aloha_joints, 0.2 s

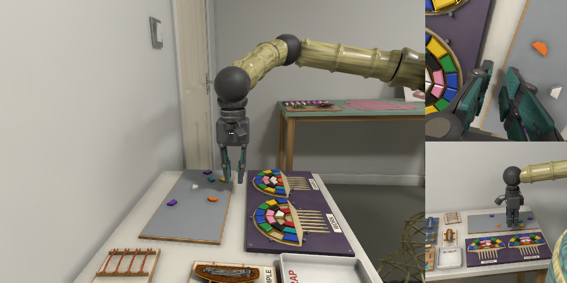R joints 103 15 75 92 103 78 -17, 738 117 58, 0 0 -100, 100 0 0, 20. Torso joints 522. Camera 689 742 338, 16 -94 -29, -99 -15 -4
[1.805, 0.268, 1.306, 1.600, 1.798, 1.366, -0.296, 0.18, 0.522]

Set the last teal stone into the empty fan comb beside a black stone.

[1.774, 0.306, 1.313, 1.527, 1.780, 1.388, -0.712, 0.18, 0.522]
